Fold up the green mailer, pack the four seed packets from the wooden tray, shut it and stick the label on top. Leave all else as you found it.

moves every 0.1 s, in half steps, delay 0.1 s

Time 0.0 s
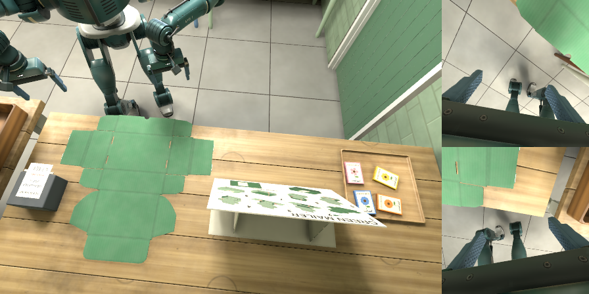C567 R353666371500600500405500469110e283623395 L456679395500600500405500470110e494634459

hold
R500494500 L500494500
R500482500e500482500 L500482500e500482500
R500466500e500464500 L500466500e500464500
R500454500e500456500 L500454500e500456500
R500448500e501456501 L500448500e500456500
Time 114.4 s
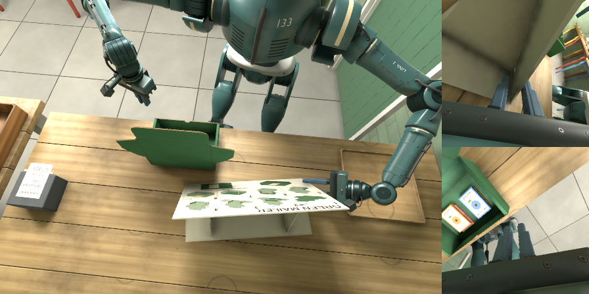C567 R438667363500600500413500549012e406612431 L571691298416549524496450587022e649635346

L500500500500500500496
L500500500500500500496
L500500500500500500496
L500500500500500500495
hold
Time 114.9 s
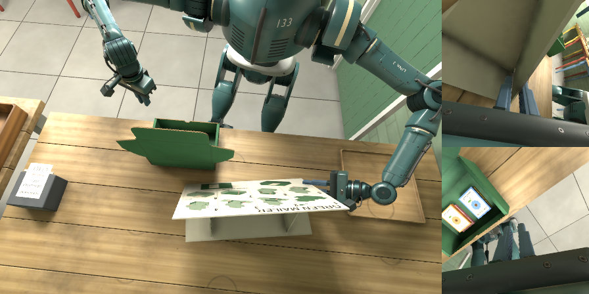C567 R438667363500600500413500549012e406612431 L571690298416549524496450587010e649635346

L500500500501500499497
hold
L500502500500500500497
hold
hold
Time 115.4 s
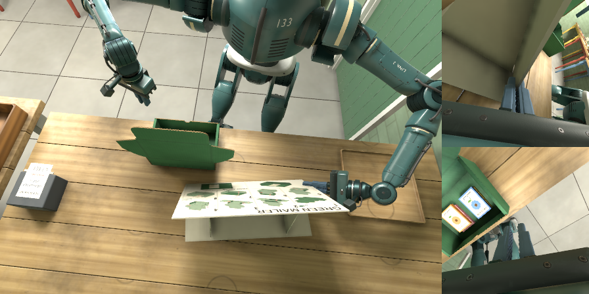C567 R438667363500600500413500549012e406612431 L571690298417549525496450587003e649635346

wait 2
L511502494500500500505
L524502490500502500500
L541502485501506499500e494494494
L551502481501508499500
L557502478501508499500
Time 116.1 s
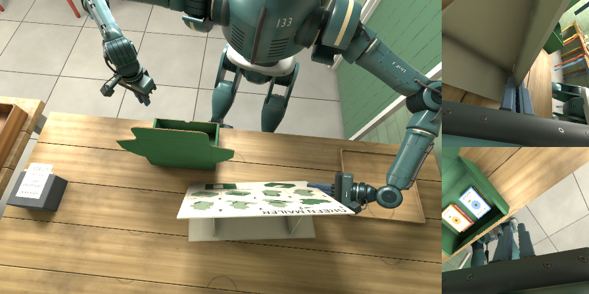C567 R438667363500600500413500549012e406611431 L579690295418549529500450587003e647634344

L558502479500508500500
L558500479500508500500e486516489
L554500481501508499500e483522486
L543502486501506499500
L530502490500504500527
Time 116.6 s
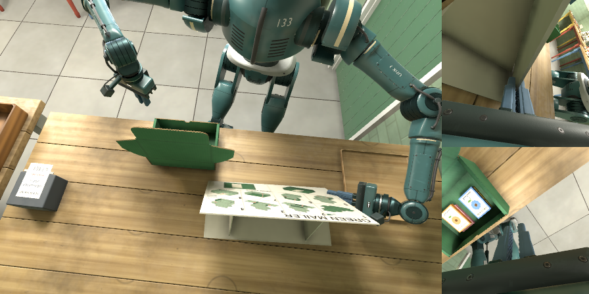C567 R438667363500600500413500549012e406612431 L593690290420549535507450586003e643638341

L517502495
hold
hold
hold
hold
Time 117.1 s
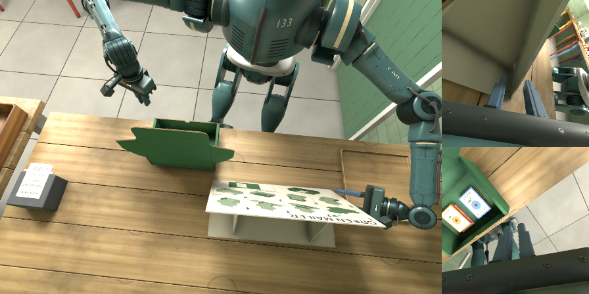C567 R438667363500600500413500549012e406612431 L595691289421549536508450586030e642639340

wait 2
R513504485500494500503 L526482489
R527506471500486500507 L550466479501500499500
R533508465500484500500 L554460492501496493500
R531508464500486500500 L545460515502490487500
R529506469500486500500 L532460539502482482500
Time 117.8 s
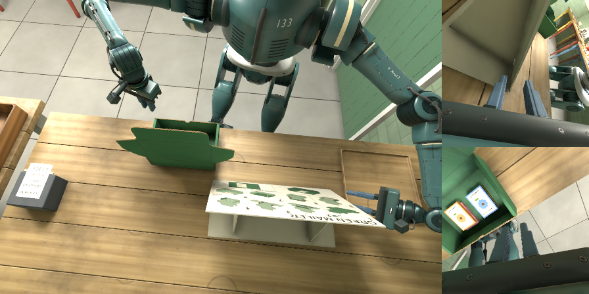C567 R444668356500600500408500539019e407609420 L606682288422553533502449586030e646635342

R524506473500488500500 L518464555503480477500
R524506473499488499506 L499468562505476473500
R527506471499488499500 L471474559505468468500
R530506468500486500503e516484459 L443480553506462463500
R530508465500484500500e519484456 L416488546509458460500
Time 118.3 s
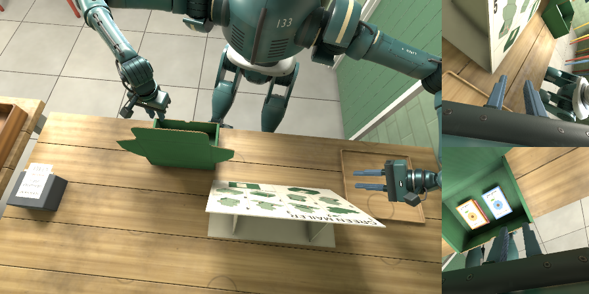C567 R451670348500600500404500528028e411607409 L604675302432571517469451581030e662626366

R530508465499484501500e517496458 L402496540510456459500
R529508466500486500500e516498462 L396496537510456456500
R524506473500488500500e516498468 L399494537509456458500
R513504485 L401496539510456459500
R504502496499498499503 L402496540509456460500
